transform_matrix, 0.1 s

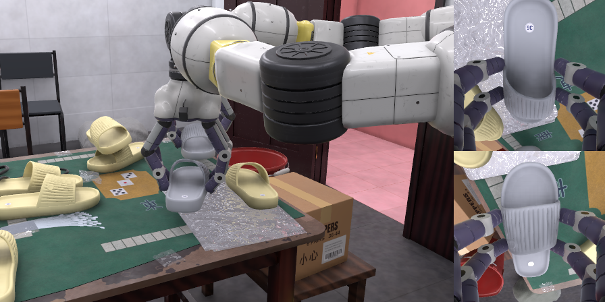R 945 -125 95, 5 -1 -100, 85 52 3, 87, tips 29 -55 234, 29 58 235, -29 47 233, -29 -50 234. L 830 188 92, 0 0 -100, 95 32 0, 80, tips 29 53 234, 29 -53 234, -29 -56 234, -29 57 234. Camera 363 1195 517, 33 -89 -31, -94 -35 2
right matrix: -0.520 0.853 0.046 0.945 0.853 0.521 -0.009 -0.125 -0.032 0.035 -0.999 0.095; gripper: 0.087; thumb: 0.029 -0.055 0.234; index: 0.029 0.058 0.235; middle: -0.029 0.047 0.233; ring: -0.029 -0.050 0.234
left matrix: -0.321 0.947 -0.002 0.830 0.947 0.321 0.004 0.188 0.005 -0.001 -1.000 0.092; gripper: 0.080; thumb: 0.029 0.053 0.234; index: 0.029 -0.053 0.234; middle: -0.029 -0.056 0.234; ring: -0.029 0.057 0.234

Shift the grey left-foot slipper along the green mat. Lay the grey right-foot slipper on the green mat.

right matrix: -0.382 0.923 0.045 0.930 0.924 0.383 -0.016 -0.076 -0.032 0.035 -0.999 0.097; gripper: 0.073; thumb: 0.029 -0.042 0.232; index: 0.029 0.035 0.230; middle: -0.029 0.032 0.231; ring: -0.029 -0.032 0.229
left matrix: -0.456 0.890 -0.002 0.838 0.890 0.456 -0.005 0.228 -0.003 -0.004 -1.000 0.093; gripper: 0.065; thumb: 0.029 0.038 0.231; index: 0.029 -0.033 0.230; middle: -0.029 -0.035 0.231; ring: -0.029 0.034 0.230
